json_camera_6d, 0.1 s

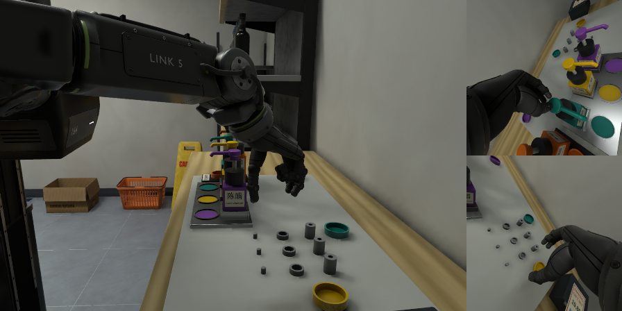R 66 58 530, 0 97 24, 88 -11 47, 59, tips 13 3 104, 20 75 105, 5 75 105, -8 33 55, -18 32 50. L -6 -77 965, 0 97 24, -84 -13 53, 6, tips 13 -30 104, 20 -48 105, 5 -48 105, -8 -34 55, -18 -33 49. Base. Camera 1217, 0 -97 -24
{"right": {"position": [0.066, 0.058, 0.530], "rotation": [-0.479, -0.211, 0.852, 0.878, -0.114, 0.465], "gripper": 0.059, "thumb": [0.013, 0.003, 0.104], "index": [0.020, 0.075, 0.105], "middle": [0.005, 0.075, 0.105], "ring": [-0.008, 0.033, 0.055], "little": [-0.018, 0.032, 0.050]}, "left": {"position": [-0.006, -0.077, 0.965], "rotation": [-0.544, 0.196, -0.816, -0.839, -0.131, 0.528], "gripper": 0.006, "thumb": [0.013, -0.030, 0.104], "index": [0.020, -0.048, 0.105], "middle": [0.005, -0.048, 0.105], "ring": [-0.008, -0.034, 0.055], "little": [-0.018, -0.033, 0.049]}, "base": [0.000, 0.000, 0.000]}

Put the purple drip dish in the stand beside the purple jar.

{"right": {"position": [0.066, 0.058, 0.530], "rotation": [-0.479, -0.211, 0.852, 0.878, -0.114, 0.465], "gripper": 0.060, "thumb": [0.013, 0.003, 0.104], "index": [0.020, 0.075, 0.105], "middle": [0.005, 0.074, 0.105], "ring": [-0.008, 0.033, 0.055], "little": [-0.017, 0.032, 0.050]}, "left": {"position": [-0.006, -0.077, 0.965], "rotation": [-0.544, 0.195, -0.816, -0.839, -0.130, 0.528], "gripper": 0.006, "thumb": [0.013, -0.030, 0.104], "index": [0.020, -0.049, 0.105], "middle": [0.005, -0.048, 0.105], "ring": [-0.008, -0.034, 0.056], "little": [-0.017, -0.032, 0.049]}, "base": [0.000, 0.000, 0.000]}
